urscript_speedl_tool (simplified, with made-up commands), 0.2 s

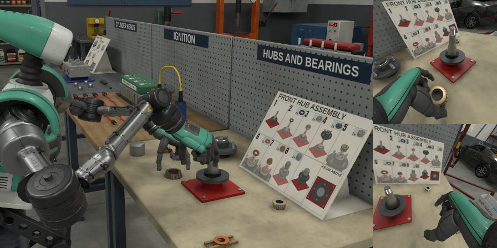R 40 414 1049, 5 94 34, 99 0 -15, 46, tips 15 5 125, 15 88 126, 6 44 74, -10 40 66, -22 39 60. L -36 538 1315, 4 89 -45, -100 1 -9, 55, tips 15 1 125, 15 -95 125, 6 -43 74, -10 -40 66, -21 -39 60. Base. Camera 572, 0 28 96, 100 -1 0

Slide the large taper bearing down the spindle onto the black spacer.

right: speedl(in_tool([0.000, 0.000, 0.000, 0.00, 0.00, 0.00]), a=5)
right: rq_move(134)
right: set_thumb([0.000, 0.000, 0.000])
right: set_index([0.000, 0.000, 0.000])
right: set_middle([0.000, 0.000, 0.000])
right: set_ring([0.000, 0.000, 0.000])
right: set_little([0.000, 0.000, 0.000])
left: speedl(in_tool([-0.010, -0.001, 0.019, 0.00, 0.00, 0.00]), a=5)
left: rq_move(109)
left: set_thumb([0.000, 0.000, 0.000])
left: set_index([0.000, 0.000, 0.000])
left: set_middle([0.000, 0.000, 0.000])
left: set_ring([0.000, 0.000, 0.000])
left: set_little([0.000, 0.000, 0.000])
set_base([0.000, 0.000, 0.00])
